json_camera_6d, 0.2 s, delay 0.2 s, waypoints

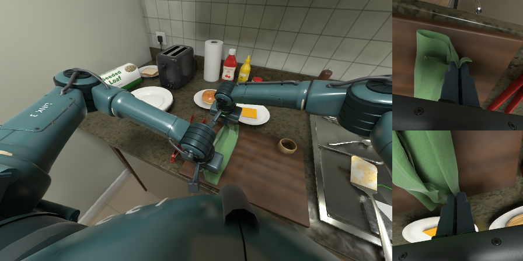R 130 -36 625, 17 39 91, -89 -33 31, 2. L 28 122 482, 11 48 87, -89 -34 30, 2. Base. Camera 490, 0 -68 -73
{"right": {"position": [0.130, -0.036, 0.625], "rotation": [-0.422, 0.860, -0.287, -0.891, -0.333, 0.310], "gripper": 0.002}, "left": {"position": [0.028, 0.122, 0.482], "rotation": [-0.436, 0.810, -0.393, -0.893, -0.335, 0.300], "gripper": 0.002}, "base": [0.000, 0.000, 0.000]}

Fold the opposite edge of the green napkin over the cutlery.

{"right": {"position": [0.180, -0.028, 0.604], "rotation": [-0.423, 0.858, -0.290, -0.889, -0.332, 0.315], "gripper": 0.000}, "left": {"position": [0.068, 0.126, 0.457], "rotation": [-0.427, 0.817, -0.388, -0.896, -0.326, 0.301], "gripper": 0.000}, "base": [0.000, 0.000, 0.000]}
